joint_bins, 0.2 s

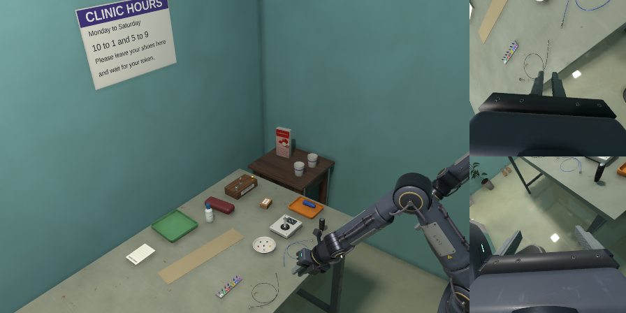R joints -10 27 -15 123 67 38 57, 419 -65 953, 22 72 -65, 89 -42 -16, 110. L joints -6 36 -38 103 50 4 69, 547 423 904, 53 24 -82, -47 -72 -51, 16. Torso joints 520. Base. Camera -157 1170 1994, 70 -50 -50, -61 -79 -7

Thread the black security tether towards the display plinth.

128 128 128 128 128 128 128 255 114 152 96 105 126 167 149 37 128 128 128 128
